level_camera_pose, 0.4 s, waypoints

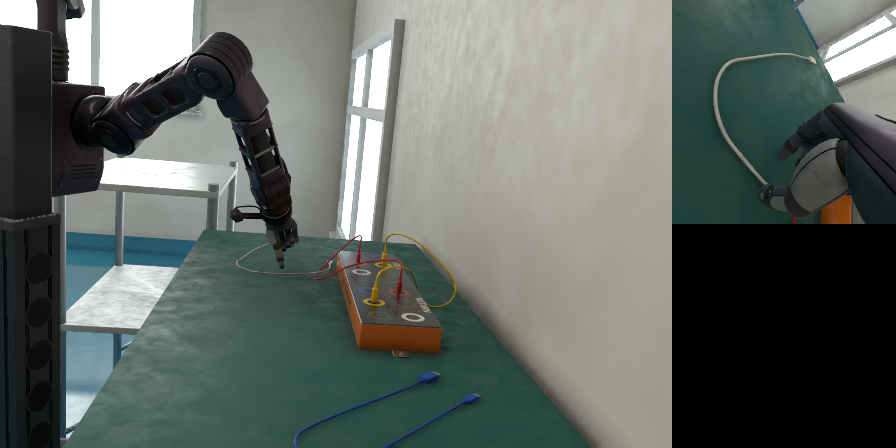R -88 343 1262, 25 97 2, -8 0 100, 16, tips 13 19 104, 13 59 105, 6 36 63, -8 34 55, -18 33 50. Base. Camera 376, 2 20 98, 100 -9 0
R478586565525597502492500600016t500500500i500500500m500500500r500500500l500500500 B500500500

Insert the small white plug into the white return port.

R478589565526597502493500600016t500499500
